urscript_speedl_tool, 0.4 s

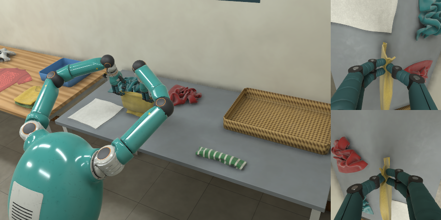R -170 967 1542, 13 96 25, -48 28 -83, 0, tips 0 -10 144, 12 8 144, -12 7 145. L -343 967 1641, 14 96 25, 48 -28 83, 0, tips 0 9 144, 12 -8 144, -12 -8 144. Base. Camera 1153, -5 56 82, 100 10 0

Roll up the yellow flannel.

speedl(in_tool([0.000, 0.100, 0.057, -0.15, 0.00, 0.00]), a=5) # right
rq_move(254) # right
set_thumb([0.000, 0.000, 0.000]) # right
set_index([0.000, 0.000, 0.000]) # right
set_middle([0.000, 0.000, 0.000]) # right
speedl(in_tool([0.001, -0.101, 0.059, 0.15, 0.00, 0.00]), a=5) # left
rq_move(255) # left
set_thumb([0.000, 0.000, 0.000]) # left
set_index([0.000, 0.003, 0.001]) # left
set_middle([0.000, 0.000, 0.000]) # left
set_base([0.000, 0.000, 0.000])
